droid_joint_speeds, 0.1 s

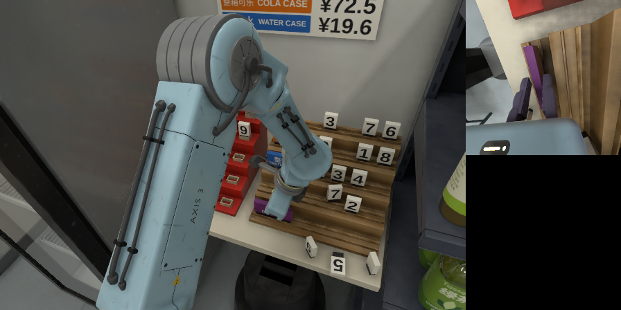R joints -1 42 -16 114 36 48 24, 519 -23 63, 0 34 -94, 100 0 0, 20. Torso joints 575. Base. Camera 78 -176 678, 63 36 -69, 41 -91 -11

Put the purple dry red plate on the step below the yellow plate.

[0.02, 0.04, 0.02, 0.01, 0.03, -0.04, -0.04, 0.90, 0.000, 0.000, 0.000, 0.00]
